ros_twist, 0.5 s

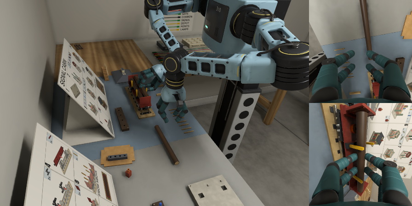R 436 41 84, 81 12 -58, 57 11 82, 13, tips 19 -13 130, 19 16 131, -19 15 130, -19 -14 130. L 364 297 99, -1 0 -100, 100 -3 -1, 25, tips 19 21 131, 19 -21 131, -19 -21 131, -19 22 131. Base. Camera 559 883 588, -18 -80 -58, -98 18 4

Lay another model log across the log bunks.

right_twist: {linear: {x: 0.001, y: -0.001, z: -0.016}, angular: {x: 0.00, y: 0.00, z: 0.00}}
right_gripper: {position: 0.000}
right_thumb: {thumb_x: 0.000, thumb_y: 0.000, thumb_z: 0.000}
right_index: {index_x: 0.000, index_y: 0.000, index_z: 0.000}
right_middle: {middle_x: 0.000, middle_y: 0.000, middle_z: 0.000}
right_ring: {ring_x: 0.000, ring_y: 0.000, ring_z: 0.000}
left_twist: {linear: {x: 0.000, y: 0.000, z: 0.000}, angular: {x: 0.00, y: 0.00, z: 0.00}}
left_gripper: {position: 0.025}
left_thumb: {thumb_x: 0.000, thumb_y: 0.000, thumb_z: 0.000}
left_index: {index_x: 0.000, index_y: 0.000, index_z: 0.000}
left_middle: {middle_x: 0.000, middle_y: 0.000, middle_z: 0.000}
left_ring: {ring_x: 0.000, ring_y: 0.000, ring_z: 0.000}
cmd_vel: {linear: {x: 0.000, y: 0.000}, angular: {z: 0.000}}
